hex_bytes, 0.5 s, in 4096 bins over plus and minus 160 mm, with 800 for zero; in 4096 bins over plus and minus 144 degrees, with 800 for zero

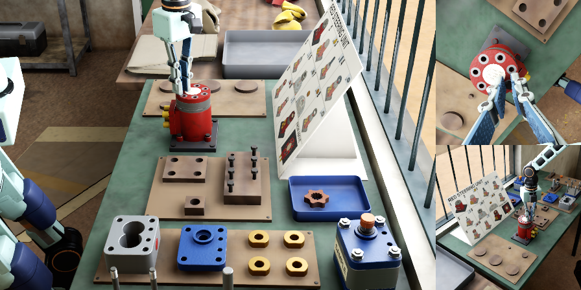R -97 559 1154, -1 100 1, -69 0 -73, 12. Base. Camera 1527, -1 53 85, 100 2 0

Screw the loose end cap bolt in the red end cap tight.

7E37B87FE7F8805556CE0800800800
